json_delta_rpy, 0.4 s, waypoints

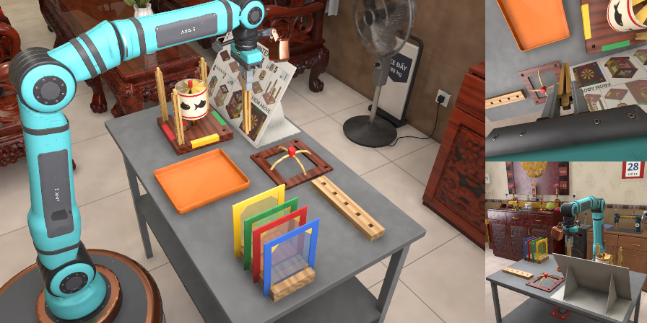R 690 -165 259, 0 -1 -100, 37 93 -1, 20. Base. Camera -209 -936 918, 58 51 -63, 65 -76 -1

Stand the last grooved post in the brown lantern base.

{"arm": {"position": {"x": 11.7, "y": 95.3, "z": -28.8}, "rotation": {"roll": 0.4, "pitch": 0.3, "yaw": -0.5}, "grip": 0.08}, "base": {"forward": 0.1, "left": -0.1, "turn_left": 0.0}}
